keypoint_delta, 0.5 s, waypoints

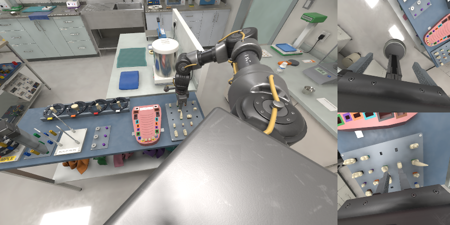R 70 611 539, 0 100 0, -15 0 99, 26. L -310 255 63, 0 100 0, 69 0 73, 110. Base. Head -47 52. Camera 718, 0 78 62, 100 0 0

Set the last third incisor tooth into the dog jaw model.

R592517582501501497499500506 L500500500 B500500500
